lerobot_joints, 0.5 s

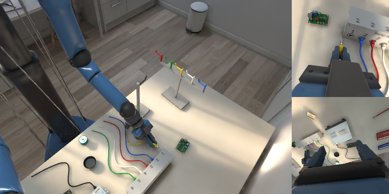R joints -8 40 77 3 -112 -164, 649 -122 1140, 7 5 -100, -11 -99 -6, 94. L joints 10 0 66 -1 -20 2, 549 304 832, 71 14 -69, 20 -98 1, 12. Torso joints 845. Base. Camera 794 24 1733, -44 40 -81, 65 76 2
{"right_j1.pos": -8.5, "right_j2.pos": 39.6, "right_j3.pos": 77.1, "right_j4.pos": 2.6, "right_j5.pos": -112.5, "right_j6.pos": -164.1, "right_grip.pos": 100, "left_j1.pos": 10.5, "left_j2.pos": 0.4, "left_j3.pos": 66.0, "left_j4.pos": -1.2, "left_j5.pos": -20.0, "left_j6.pos": 2.1, "left_grip.pos": 12, "t1.pos": 845.0, "forward.pos": 0.0, "left.pos": 0.0, "turn_left.pos": 0.0}

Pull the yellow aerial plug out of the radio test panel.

{"right_j1.pos": -8.5, "right_j2.pos": 39.8, "right_j3.pos": 76.6, "right_j4.pos": 2.6, "right_j5.pos": -112.3, "right_j6.pos": -164.1, "right_grip.pos": 100, "left_j1.pos": 12.4, "left_j2.pos": 3.5, "left_j3.pos": 63.5, "left_j4.pos": -14.5, "left_j5.pos": -24.8, "left_j6.pos": 20.2, "left_grip.pos": 0, "t1.pos": 845.0, "forward.pos": 0.7, "left.pos": 0.1, "turn_left.pos": 0.0}
